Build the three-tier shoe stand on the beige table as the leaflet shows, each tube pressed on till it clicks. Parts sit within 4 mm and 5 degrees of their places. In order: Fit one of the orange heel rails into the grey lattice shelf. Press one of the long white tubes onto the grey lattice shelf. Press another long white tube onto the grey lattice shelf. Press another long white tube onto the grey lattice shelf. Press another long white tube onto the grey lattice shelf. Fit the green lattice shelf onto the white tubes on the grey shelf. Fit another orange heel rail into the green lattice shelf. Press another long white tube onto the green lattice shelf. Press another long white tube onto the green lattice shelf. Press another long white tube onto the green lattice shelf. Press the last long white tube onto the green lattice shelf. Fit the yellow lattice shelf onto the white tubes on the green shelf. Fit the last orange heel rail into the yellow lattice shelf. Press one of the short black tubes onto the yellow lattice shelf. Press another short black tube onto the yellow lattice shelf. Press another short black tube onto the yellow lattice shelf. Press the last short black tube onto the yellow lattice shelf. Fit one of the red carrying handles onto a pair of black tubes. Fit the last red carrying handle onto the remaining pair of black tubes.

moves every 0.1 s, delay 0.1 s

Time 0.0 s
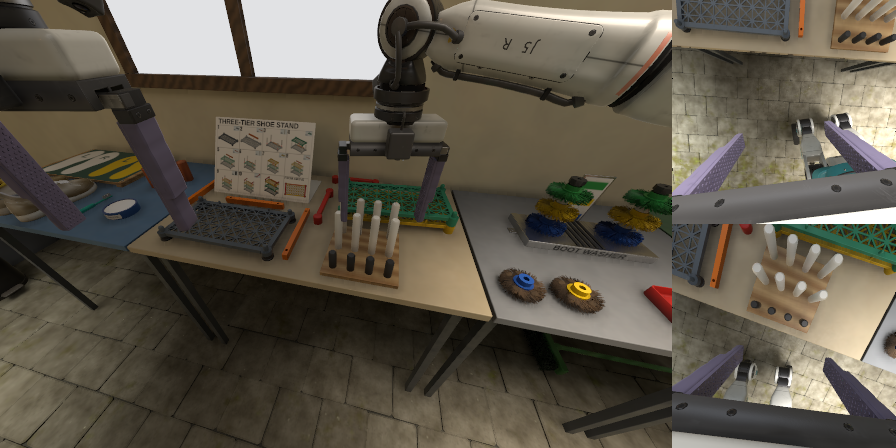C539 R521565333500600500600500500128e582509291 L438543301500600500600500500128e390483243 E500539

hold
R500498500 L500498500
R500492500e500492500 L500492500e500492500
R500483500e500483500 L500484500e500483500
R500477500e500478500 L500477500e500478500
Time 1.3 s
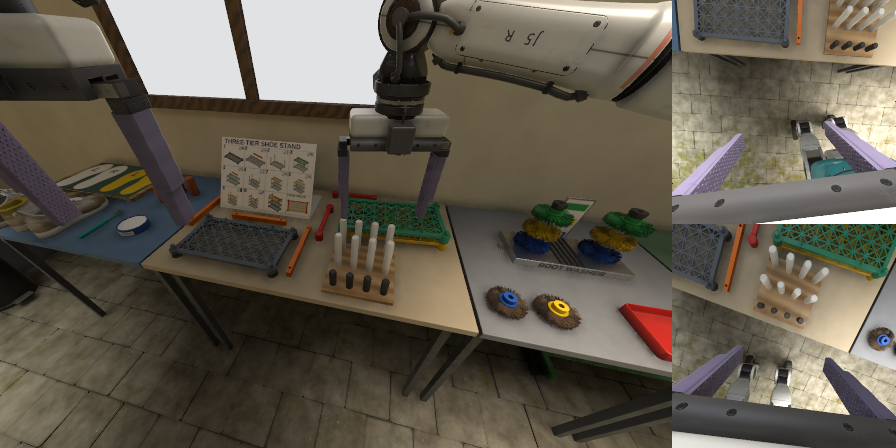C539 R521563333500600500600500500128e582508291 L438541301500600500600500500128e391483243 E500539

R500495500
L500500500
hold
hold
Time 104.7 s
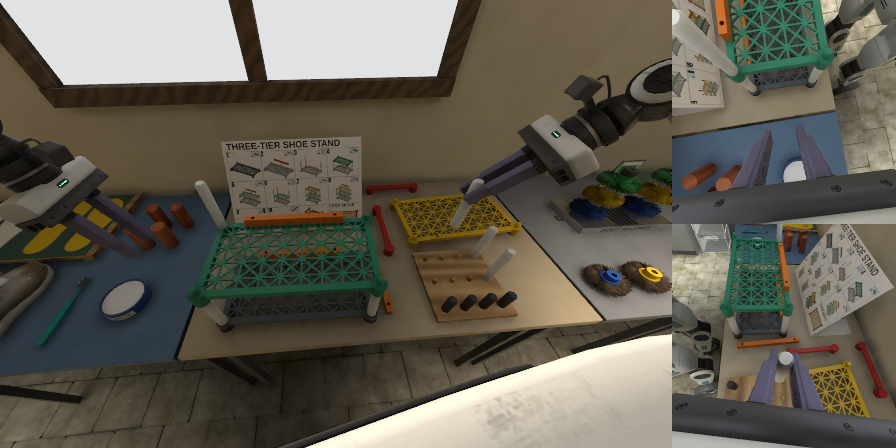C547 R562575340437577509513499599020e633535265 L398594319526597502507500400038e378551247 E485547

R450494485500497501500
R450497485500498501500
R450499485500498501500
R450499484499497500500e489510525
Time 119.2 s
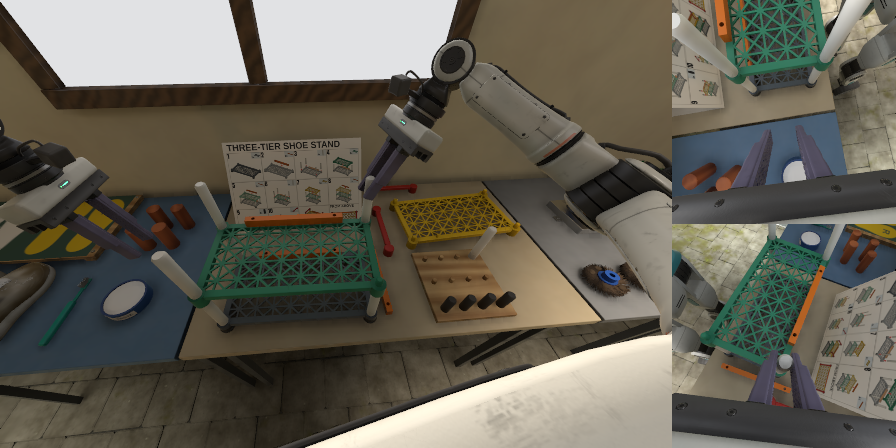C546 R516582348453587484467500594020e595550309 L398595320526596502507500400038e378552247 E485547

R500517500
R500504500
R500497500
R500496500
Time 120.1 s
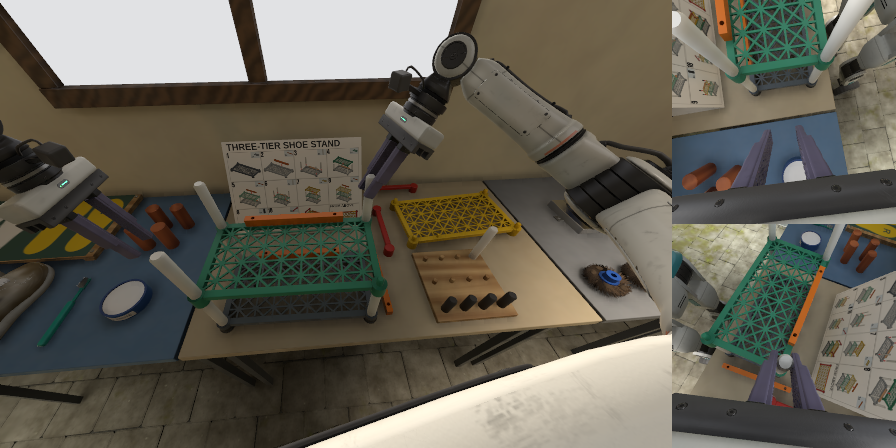C547 R515580348453587484467500594020e595549308 L398595319526596502507500400038e378551246 E485547

R500506500
hold
hold
hold
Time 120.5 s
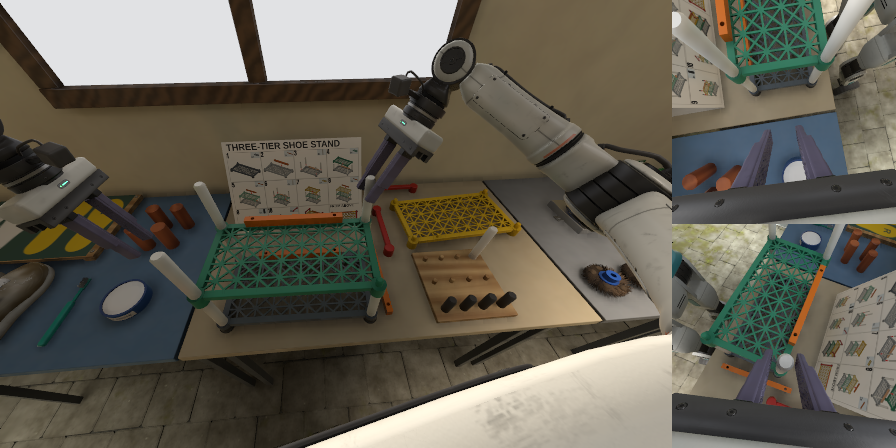C547 R515582348453587483467500594040e595550308 L398595319526596502507500400038e378552246 E485547

hold
hold
R511497503
R523494506e511494495
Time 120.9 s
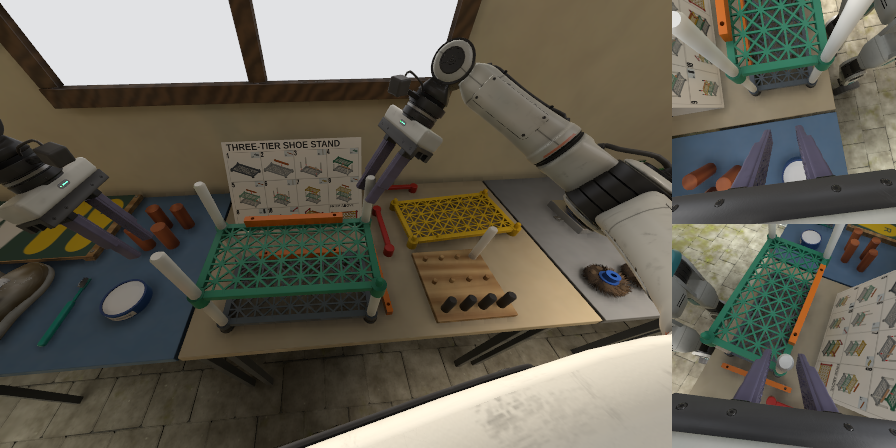C547 R517581348453587484467500594040e596550307 L398595319526596502507500400038e378552246 E485547

R536500509e517495491
R545509511e520500487
R549514511e520501486
R549516510e518500487
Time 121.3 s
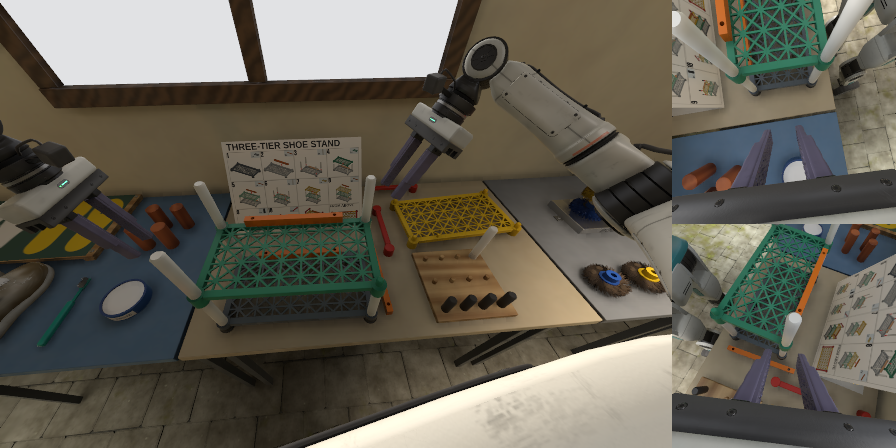C547 R533583352453587484467500594040e602548304 L398595319526596502507500400038e378551246 E485547

R549516508500500500500
R550516505
R551516502500500500500
R550516498
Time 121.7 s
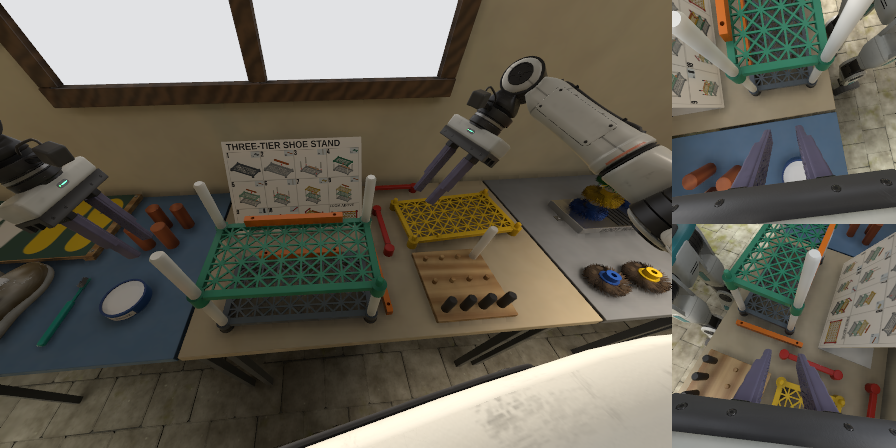C547 R558591355452586483467500594040e612549297 L398594319526596502507500400038e378551246 E485547

R550515495
R550515493
R549515491500499500500
R548515489
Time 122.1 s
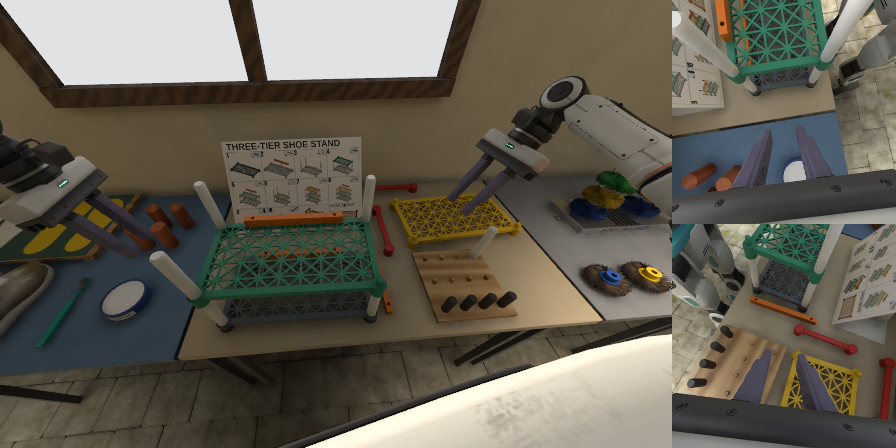C547 R580597353452586483466500594040e618549290 L398594319526596502507500400038e378551246 E485547

R546516489500499499500
R542517489
R533517492
R523515495
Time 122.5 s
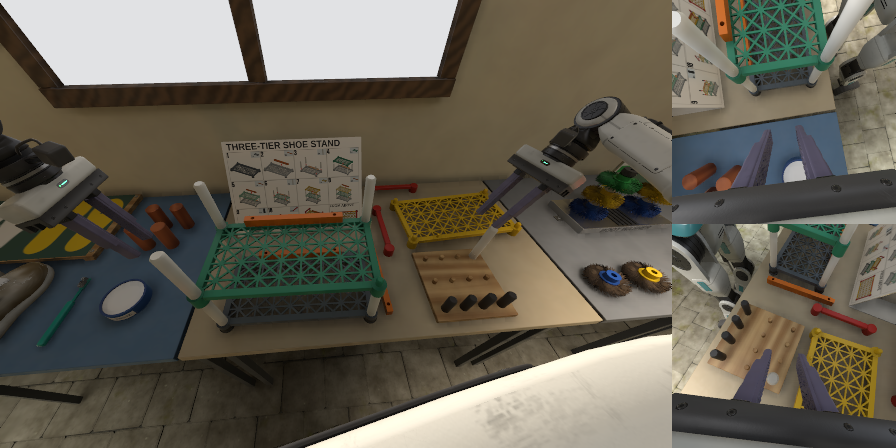C547 R598605348452586483466500594040e622549285 L397594319526596502507500400038e378551247 E485547

R511509497
R503503499
hold
hold
hold
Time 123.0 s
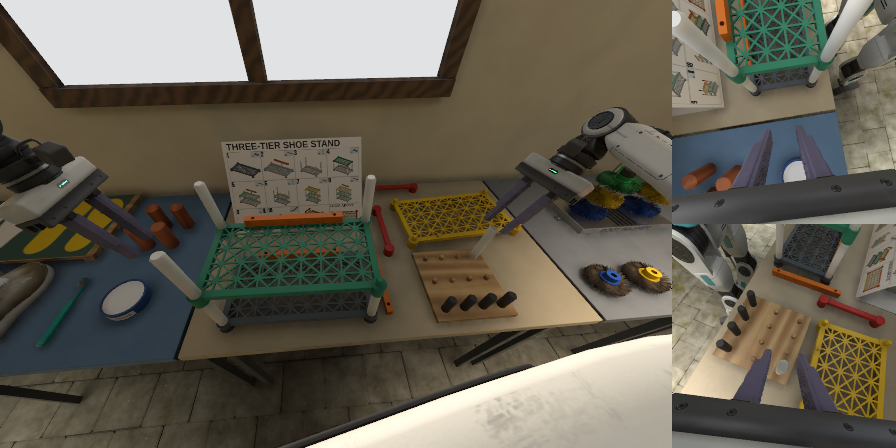C547 R601607348453586483466500594040e622549285 L398594319526596502507500400038e378551246 E485547

R499514501e499501500
R499529501e497506501
R500533501e496508502
R500528500e497507500
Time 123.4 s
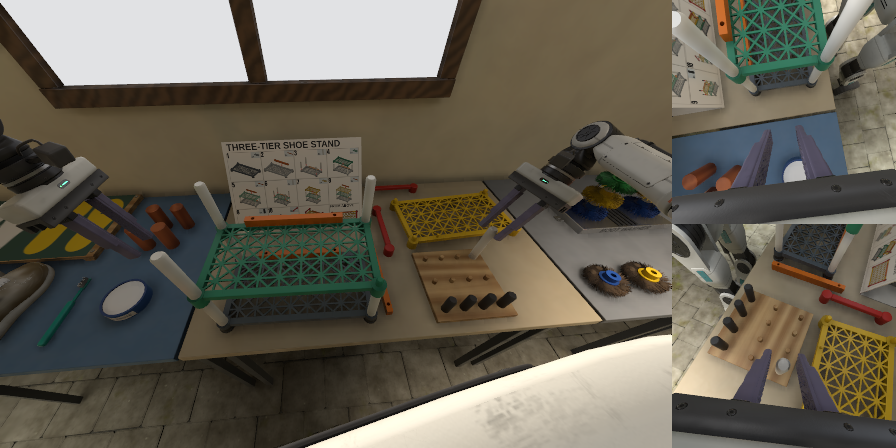C547 R601617348453586482466500594040e621551286 L398595319526596502507500400038e378552246 E485547

R500516500e498505500
Re499502500
hold
R500500500
R500500500500500499460
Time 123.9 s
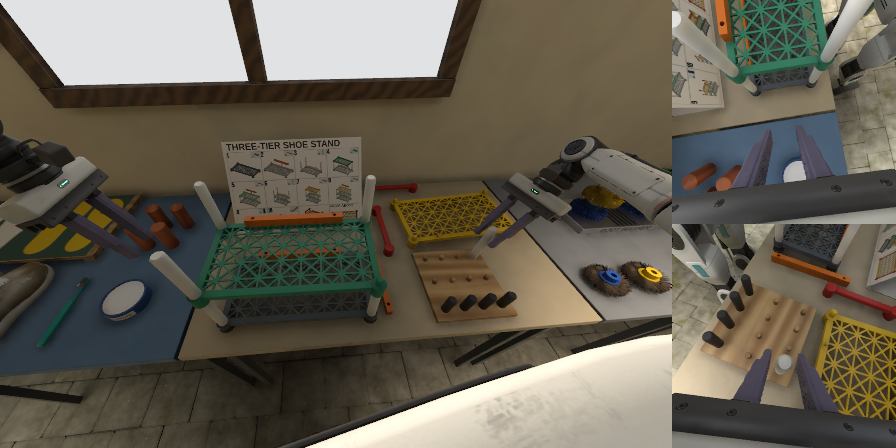C547 R601621348453586483466500594040e620553286 L398595319526596502507500400038e378551246 E485547

hold
hold
hold
hold
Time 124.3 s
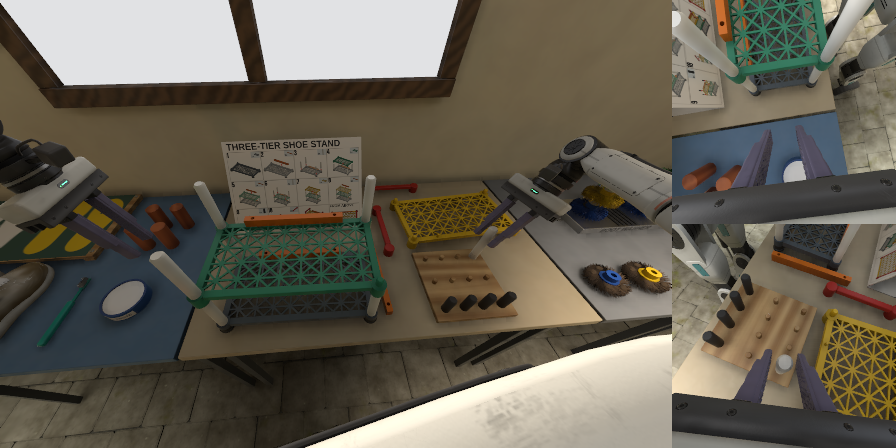C547 R601621348454587483466500594028e620553286 L398595319526596502507500400038e378551246 E485547

hold
R500497500
R500486500
R498472499
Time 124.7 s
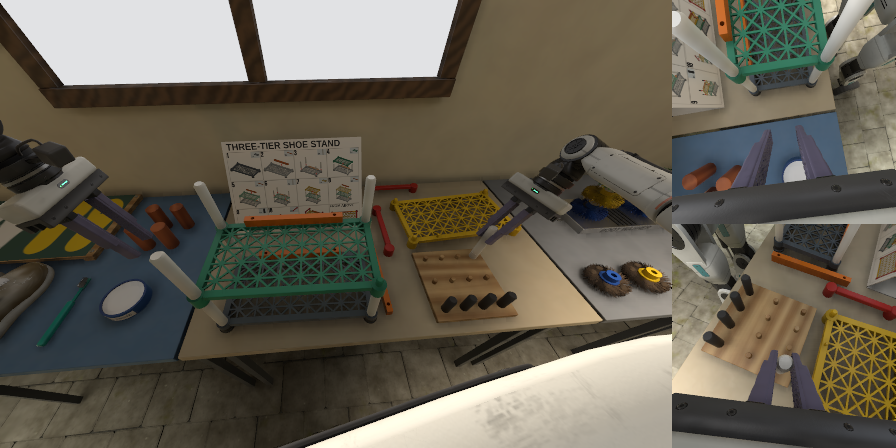C547 R601619348454587483466500594020e621552286 L397595319526596502507500400038e378551246 E485547

R491462495
R482458490500499501500
R474461486
R467466482500499501500
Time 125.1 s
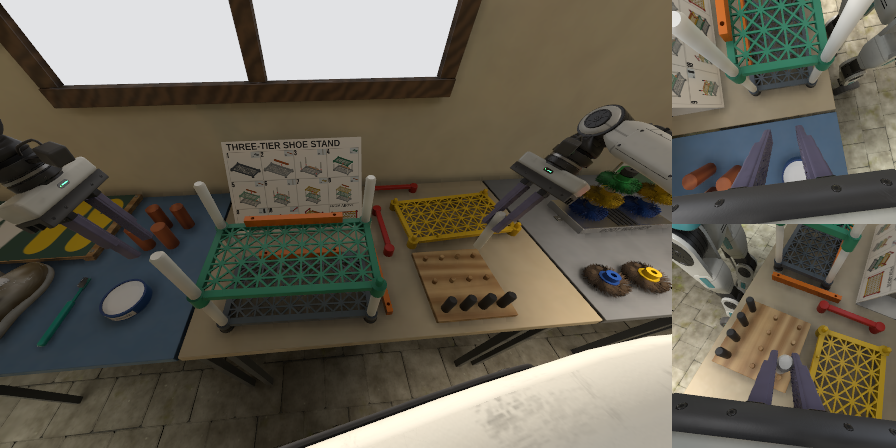C547 R596603345454587483465500594020e624547282 L398595319526596502507500400038e378551246 E485547

R463472479500498501500
R460477478499498501500
R458481478499498501500
R457483478
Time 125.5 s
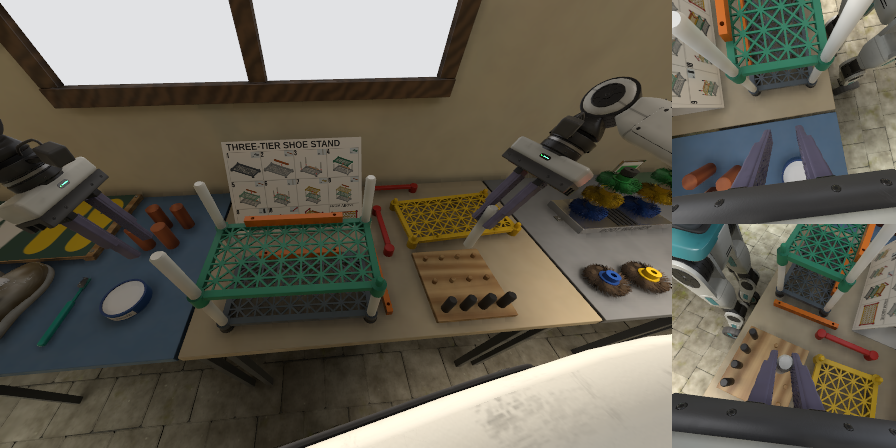C547 R577591334455587482462500593020e629542275 L398595319526596502507500400038e378551246 E485547

R457484477500498501500
R456485477
R456486477499498501500
R456486477
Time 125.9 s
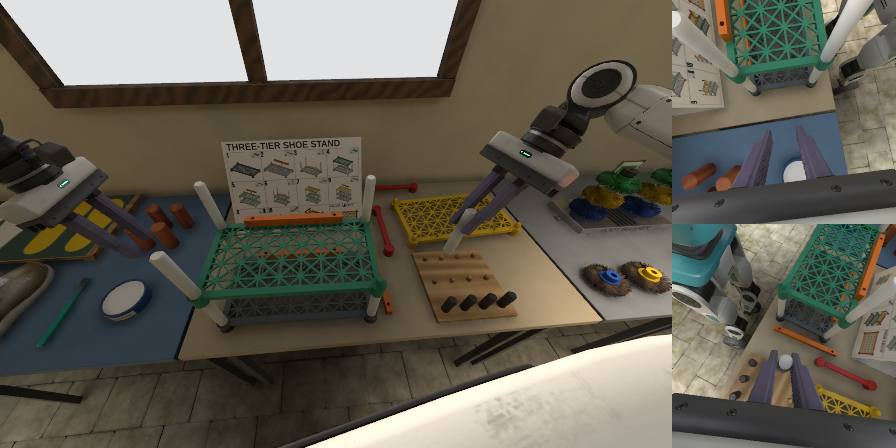C547 R560585325455587481461500592020e629542275 L398595319526597502507500400038e378551247 E485547

R456486477500498501500e493500513
R457486477500498501500e491502515
R458487477e487506519
R459489478499499501500e484506522
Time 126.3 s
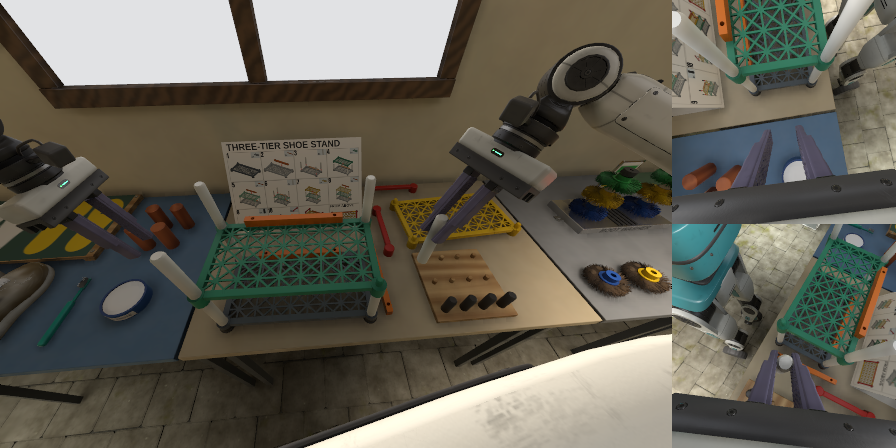C547 R538579313455587480458500591020e624544283 L398595319526596502507500400038e378552246 E485547

R459490479499498501500e481505525
R461491480
R469496483500499501500
R478501487
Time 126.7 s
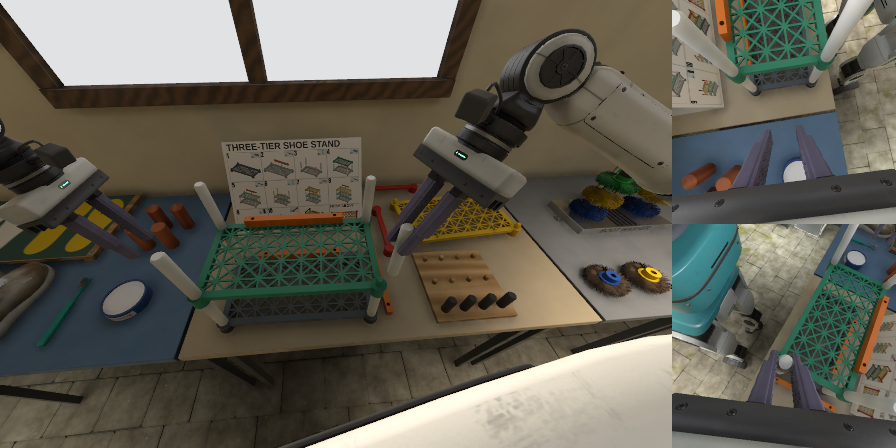C547 R522575304455587478456500590020e616546293 L398595319526597502507500400038e378552246 E485547

R488501493500499500500
R496500499
hold
hold
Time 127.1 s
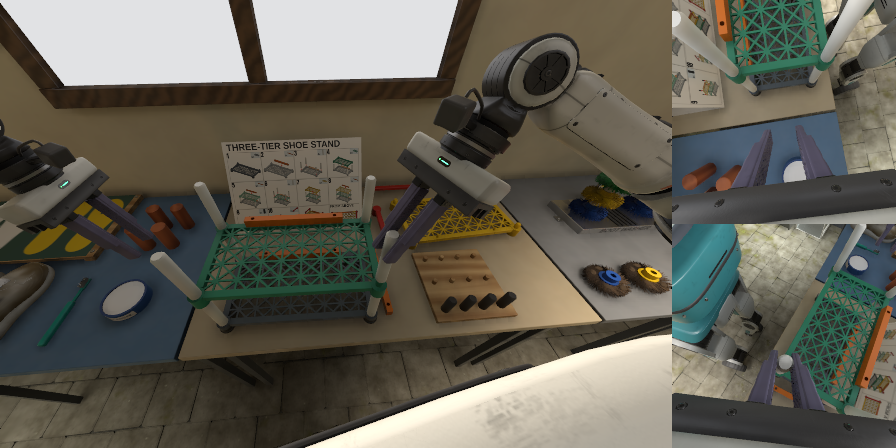C547 R519575302456587478455500589020e614547295 L398595319526596502507500400038e378552246 E485547

R500502500
R500505500
R500509500
R500513500
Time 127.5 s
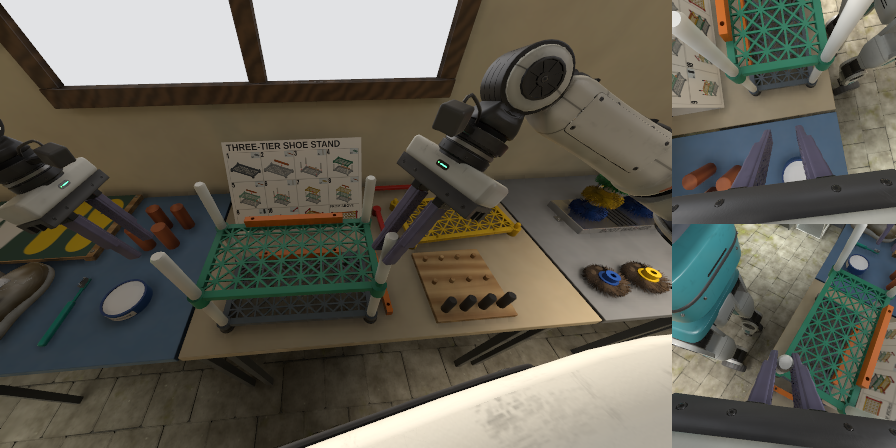C547 R519577302456587478455500589020e614548294 L398595319526596502507500400038e378552246 E485547

R500516500
R500517500
R501516500
R501518500500500500500
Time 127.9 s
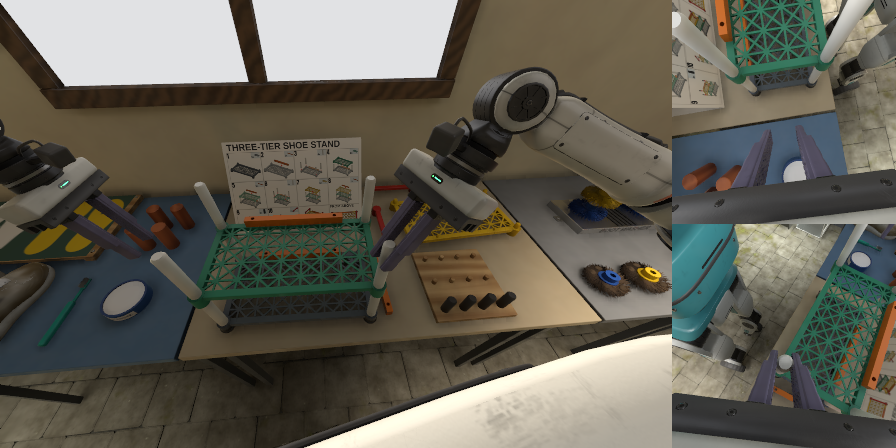C547 R519582303455587478455499589020e615549294 L398595320526596502507500400038e378552247 E485547

R500518500
R501516500
R501506500
R500497500
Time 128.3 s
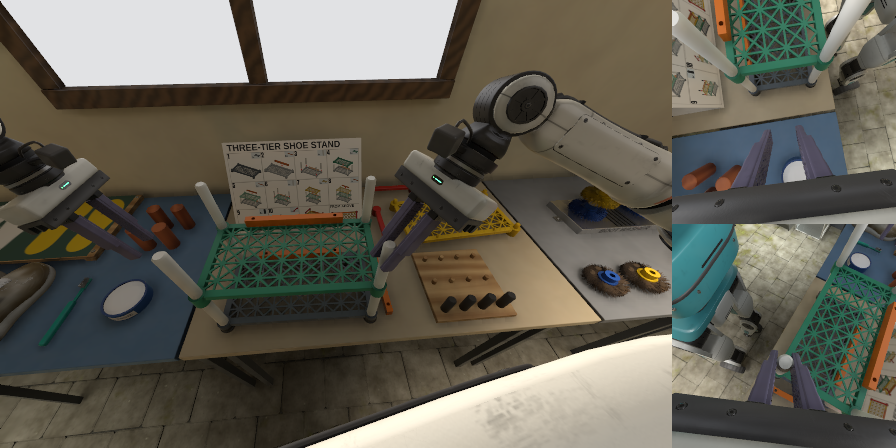C547 R519582303455586478455500590021e616549293 L398595319526596502507500400038e378552247 E485547

R500494500
hold
hold
hold
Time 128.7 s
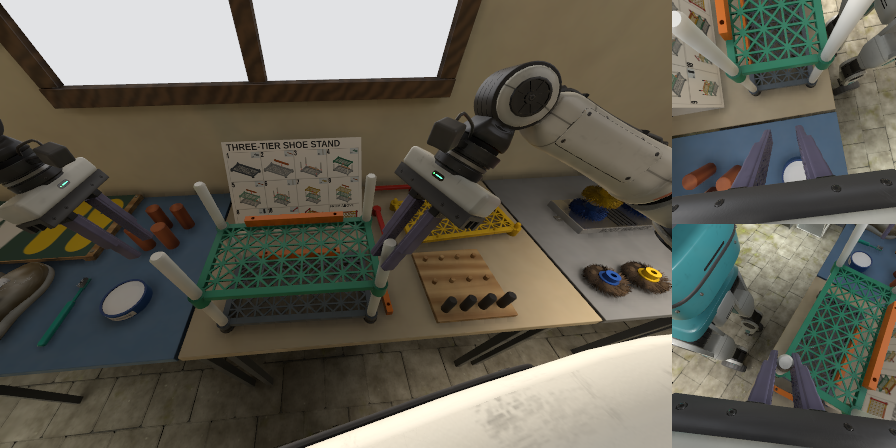C547 R519580302456587477455500589021e615549294 L398595319526596502507500400038e378552246 E485547

R500502500500500501519
R500505500
R500504500
hold
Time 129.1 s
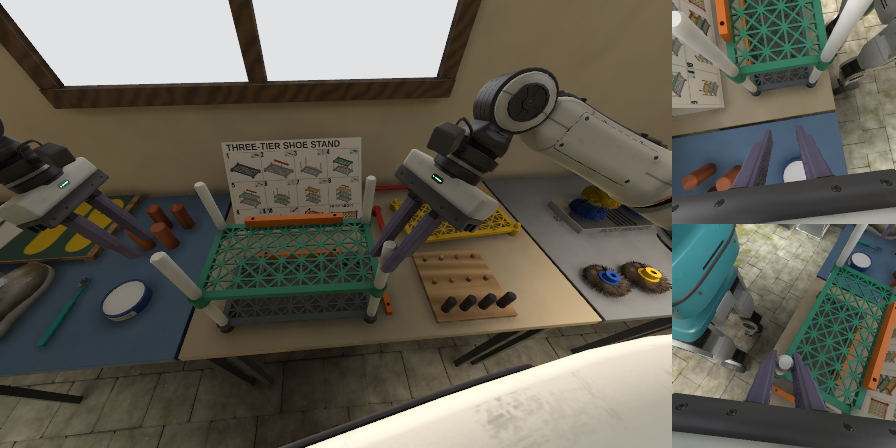C547 R519582302455586477455500589035e615549293 L398595319526596502507500400038e378552246 E485547

hold
R501501500
hold
hold
hold
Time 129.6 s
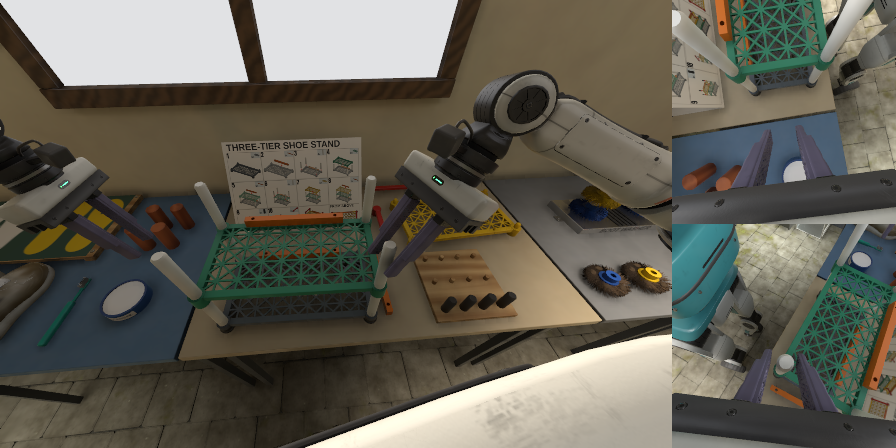C547 R519582302455586477455500589040e615549293 L398595319526596502507500400038e378552246 E485547

R500484501500501500496
R500467504500502500500
R502458510500506499500
R504458517500510499500e494481509
